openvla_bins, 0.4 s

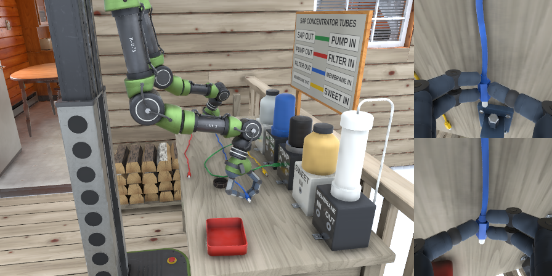R 139 204 1107, 30 93 19, 92 -34 18, 8, tips 0 -14 128, 12 12 130, -12 11 130. L 45 -39 1735, 21 80 57, -98 19 9, 8, tips 0 14 128, 12 -11 130, -12 -10 130. Base. Camera 621, -2 -93 -36

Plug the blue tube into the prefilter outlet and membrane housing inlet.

147 86 86 134 99 105 0 128 131 127 128 127 127 128 126 127 128 86 66 132 159 125 0 128 126 127 128 129 128 128 129 127 128 128 128
